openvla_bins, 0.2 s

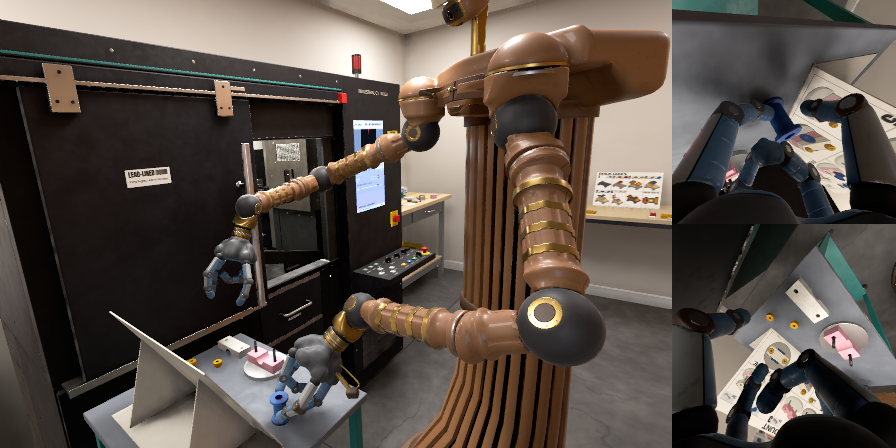R -343 219 1139, -22 97 -12, 77 10 -64, 129, tips 0 -74 179, -26 0 113, 0 75 179, -49 0 179. L -127 413 855, -66 75 4, 17 20 -96, 71, tips 0 45 179, 33 0 179, 0 -45 179, 26 0 113. Base. Camera 1492, -5 -97 -22

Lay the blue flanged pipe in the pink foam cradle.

128 128 128 128 128 128 169 128 128 128 128 128 128 128 128 128 128 128 128 125 129 128 128 128 128 92 128 128 128 128 128 128 128 128 128 128 128 128 128 128 128
